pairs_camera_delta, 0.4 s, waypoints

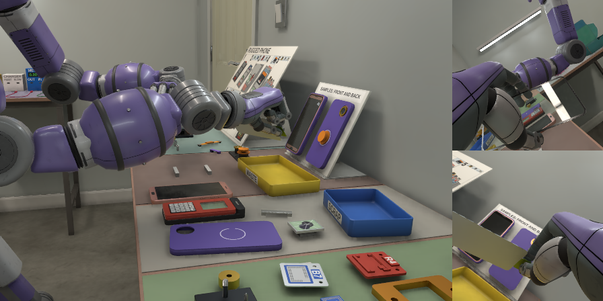R 105 -42 811, 53 58 62, 59 -78 22, 0, tips 16 43 122, 17 52 124, 6 45 63, -11 43 55. L -150 -59 897, 1 89 -46, -3 46 89, 52, tips 15 -14 124, 24 -85 125, 6 -78 124, -10 -43 56. Base. Camera 268, 1 -97 -25

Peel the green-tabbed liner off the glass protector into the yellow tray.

R: position x=+12 y=+21 z=-26 rotation rx=-0.2 ry=+15.3 rz=+8.0 thumb thumb_x=+2 thumb_y=+21 thumb_z=-11 index index_x=+4 index_y=-20 index_z=-10 middle middle_x=+0 middle_y=-1 middle_z=+0 ring ring_x=+0 ring_y=+0 ring_z=+0 | L: position x=+0 y=+0 z=+0 grip=-15 thumb thumb_x=+1 thumb_y=-9 thumb_z=-1 index index_x=+0 index_y=+7 index_z=+0 middle middle_x=+0 middle_y=+1 middle_z=+0 ring ring_x=+0 ring_y=+0 ring_z=+0 | base forward=+0 left=+0 turn_left=+0.0
